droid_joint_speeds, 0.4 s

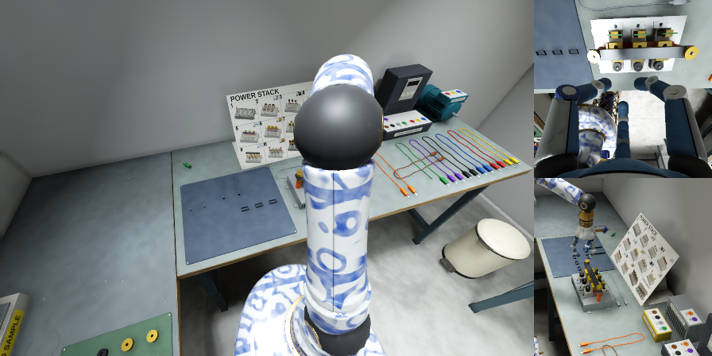R joints -18 20 -46 96 15 71 84, 471 -145 210, -1 0 -100, -45 -90 0, 38, tips 0 -27 146, 24 13 146, -23 14 146. Torso joints 523. Base. Camera 16 135 691, 64 -13 -76, -20 -98 0

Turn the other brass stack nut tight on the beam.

done
